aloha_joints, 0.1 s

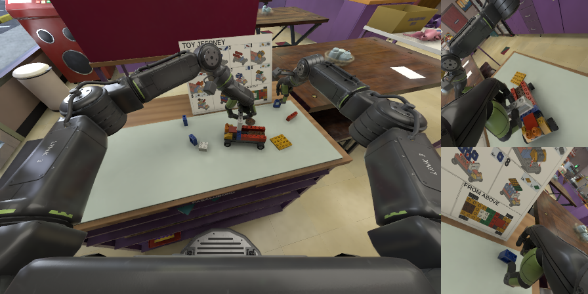R joints 85 29 -83 43 75 -55 15, 721 -288 53, -1 -1 -100, 100 3 -1, 22, tips 17 21 107, 17 73 107, 6 43 74, -10 40 66, -21 39 59. L joints 89 13 -80 71 110 -68 -40, 504 -73 117, -1 -3 -100, 8 100 -3, 3, tips 17 -34 106, 18 -59 108, 7 -44 63, -10 -42 56, -22 -42 51. Torso joints 274. Base. Head 0 52. Camera 99 -2 476, 61 0 -79, 0 -100 0
[1.548, 0.227, -1.400, 1.241, 1.915, -1.183, -0.691, 0.03, 0.017, -0.034, 0.106, 0.018, -0.059, 0.108, 0.007, -0.044, 0.063, -0.010, -0.042, 0.056, -0.022, -0.042, 0.051, 1.492, 0.500, -1.450, 0.747, 1.303, -0.955, 0.257, 0.23, 0.017, 0.021, 0.107, 0.017, 0.073, 0.107, 0.006, 0.043, 0.074, -0.010, 0.040, 0.066, -0.021, 0.039, 0.059, 0.274, 0.000, 0.000, 0.000, 0.000, 0.908]

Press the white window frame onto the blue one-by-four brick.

[1.508, 0.217, -1.395, 1.235, 1.891, -1.167, -0.724, 0.00, 0.018, -0.039, 0.103, 0.019, -0.053, 0.105, 0.007, -0.045, 0.063, -0.010, -0.042, 0.056, -0.022, -0.042, 0.050, 1.488, 0.499, -1.450, 0.746, 1.301, -0.950, 0.259, 0.23, 0.017, 0.021, 0.107, 0.017, 0.073, 0.107, 0.006, 0.043, 0.074, -0.010, 0.040, 0.066, -0.021, 0.039, 0.060, 0.277, 0.000, 0.000, 0.000, 0.000, 0.908]
